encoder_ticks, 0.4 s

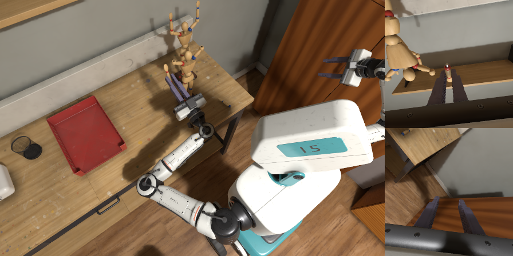R joints 99 113 -38 123 102 -102 -33, 283 -506 314, 68 -19 -71, 46 -64 61, 50. L joints 72 28 -72 118 -25 -83 76, 605 80 329, 96 0 28, 0 100 0, 14. Torso joints 318. Base. Camera 77 372 1040, 37 -29 -88, -59 -81 2
3175,3335,1621,3451,3203,887,1673,50,2868,2363,1230,3395,1769,1107,2913,14,318,0,0,2048

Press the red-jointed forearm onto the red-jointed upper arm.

3178,3339,1616,3454,3204,892,1672,50,2898,2253,1179,3155,1484,1206,3077,1,319,0,0,2048
